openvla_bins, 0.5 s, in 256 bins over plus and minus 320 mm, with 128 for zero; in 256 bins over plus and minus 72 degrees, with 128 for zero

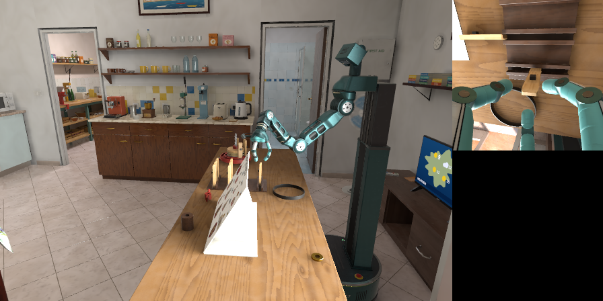R 182 43 1546, -1 99 11, 61 -8 79, 48, tips 0 -32 152, 28 16 152, -28 16 152. Base. Camera 635, 0 -96 -28

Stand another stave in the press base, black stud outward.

128 141 131 128 128 128 54 128 131 128 125 127 128 131 127 128 128 128 128
